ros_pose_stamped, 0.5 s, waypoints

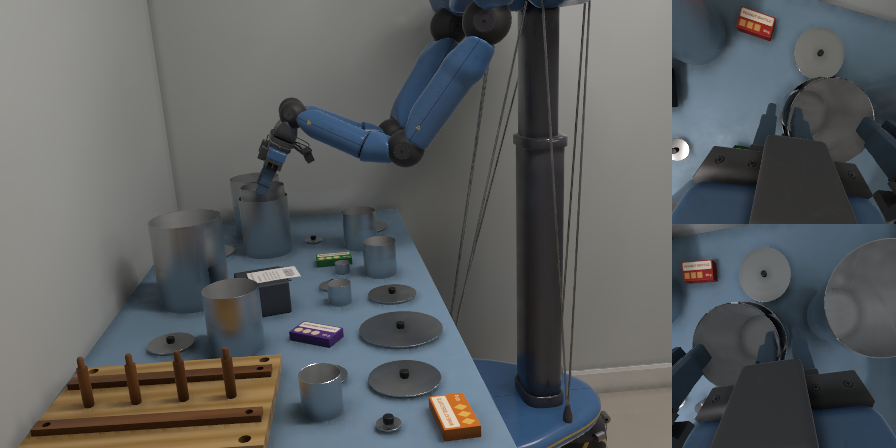R 675 -98 200, 47 2 -88, 5 -100 1, 23. L 667 40 202, 47 2 -88, 3 -100 -1, 23. Base. Camera 501 1814 574, -2 -96 -27, -100 4 -8
right_pose: {position: {x: 0.6748, y: -0.0979, z: 0.2002}, orientation: {x: -0.970, y: -0.025, z: -0.241, w: 0.003}}
right_gripper: {position: 0.0232}
left_pose: {position: {x: 0.6674, y: 0.0395, z: 0.2018}, orientation: {x: -0.970, y: -0.012, z: -0.243, w: 0.008}}
left_gripper: {position: 0.0234}
base: {forward: 0.0000, left: 0.0000, turn_left: 0.000}

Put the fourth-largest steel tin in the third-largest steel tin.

right_pose: {position: {x: 0.6756, y: -0.1108, z: 0.1691}, orientation: {x: -0.970, y: -0.024, z: -0.241, w: -0.012}}
right_gripper: {position: 0.0167}
left_pose: {position: {x: 0.6671, y: 0.0517, z: 0.1699}, orientation: {x: -0.970, y: -0.012, z: -0.242, w: 0.023}}
left_gripper: {position: 0.0169}
